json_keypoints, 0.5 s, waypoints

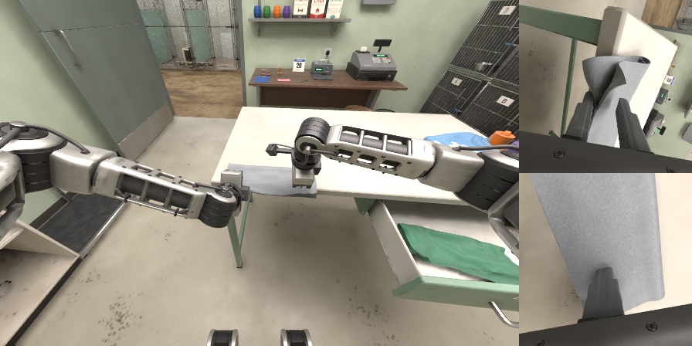R 498 -116 857, 29 -3 -96, 95 -9 30, 0. L 496 64 851, 83 -8 -56, 55 -6 83, 28. Base. Head 0 43. Camera 123 0 1245, 73 0 -68, 0 -100 0
{"right": {"points": [462.7, -112.4, 971.3, 488.6, -114.8, 853.8, 507.6, -116.7, 859.7]}, "left": {"points": [396.5, 73.4, 917.2, 508.9, 62.2, 870.4, 482.6, 65.0, 830.7]}, "base": [0.0, 0.0, 0.000], "head": [-0.001, 0.749]}

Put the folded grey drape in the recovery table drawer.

{"right": {"points": [463.1, -112.3, 970.5, 488.9, -114.7, 852.9, 507.9, -116.5, 858.8]}, "left": {"points": [394.7, 73.0, 919.2, 501.6, 62.6, 863.9, 486.5, 64.2, 841.1]}, "base": [0.1, 0.0, 0.000], "head": [0.000, 0.747]}
